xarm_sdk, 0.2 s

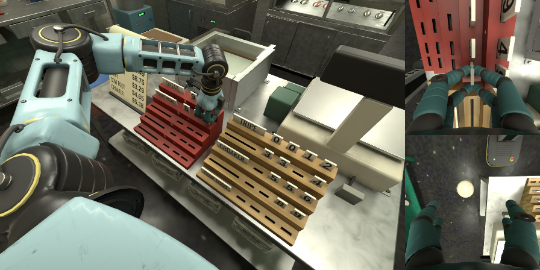R 376 -425 340, 0 0 -100, 0 100 0, 112, tips 19 -66 131, 19 66 131, -19 66 131, -19 -66 131. L 486 323 146, 10 11 -99, 100 0 10, 0, tips 19 8 131, 19 -9 131, -19 -4 130, -19 6 130. Base. Head 39 50. Camera 113 48 600, 50 40 -77, 63 -78 0
right.set_servo_cartesian([375.6, -425.4, 339.7, 179.9, -0.1, 180.0])
right.set_gripper_position(850)
right.move_thumb(18.6, -65.8, 131.2)
right.move_index(18.6, 65.7, 131.2)
right.move_middle(-18.6, 65.7, 131.2)
right.move_ring(-18.6, -65.7, 131.2)
left.set_servo_cartesian([486.4, 323.4, 145.7, 174.3, -6.6, 90.4])
left.set_gripper_position(2)
left.move_thumb(18.6, 7.6, 130.6)
left.move_index(18.6, -8.9, 131.1)
left.move_middle(-18.6, -4.5, 130.2)
left.move_ring(-18.6, 6.1, 130.1)
base.move(0.0, 0.0, 0.0)
head.move(39.0, 50.1)

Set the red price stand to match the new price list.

right.set_servo_cartesian([375.3, -425.1, 339.9, 179.9, -0.1, 180.0])
left.set_servo_cartesian([486.5, 326.5, 139.2, 174.5, -1.3, 89.9])
left.set_gripper_position(0)
left.move_thumb(18.6, -4.4, 124.9)
left.move_index(18.6, 10.2, 121.2)
left.move_middle(-18.6, 12.5, 120.2)
left.move_ring(-18.6, -11.0, 120.9)
base.move(0.0, -0.2, 0.0)
